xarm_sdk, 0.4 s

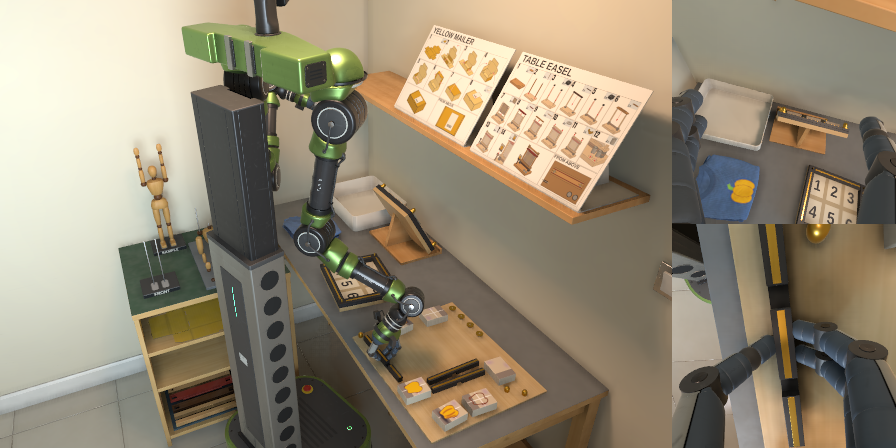R 130 -332 27, 5 20 -98, 97 -25 0, 11, tips 0 -14 144, 12 14 146, -12 15 146. L 474 324 580, 81 -18 -55, -14 -98 11, 126, tips 0 75 145, 12 -74 147, -12 -74 147. Base. Camera -790 -1274 1268, 54 67 -50, 77 -64 -3
right.set_servo_cartesian([129.9, -332.1, 26.8, -179.9, -12.0, 75.5])
right.set_gripper_position(74)
right.move_thumb(0.0, -13.7, 144.5)
right.move_index(11.5, 14.0, 146.5)
right.move_middle(-11.5, 14.7, 145.7)
left.set_servo_cartesian([474.5, 323.8, 580.4, 168.7, -55.9, 1.0])
left.set_gripper_position(850)
left.move_thumb(0.0, 75.2, 145.4)
left.move_index(11.5, -74.1, 146.5)
left.move_middle(-11.5, -74.1, 146.5)
base.move(0.0, 0.0, 0.0)

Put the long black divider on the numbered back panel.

right.set_servo_cartesian([129.7, -332.2, 33.6, -179.8, -12.0, 75.5])
right.set_gripper_position(0)
right.move_thumb(0.0, -3.1, 139.9)
right.move_index(11.5, 2.6, 142.5)
right.move_middle(-11.5, 6.0, 142.6)
left.set_servo_cartesian([474.4, 323.6, 580.4, 168.8, -55.9, 0.9])
base.move(0.1, 0.0, 0.0)
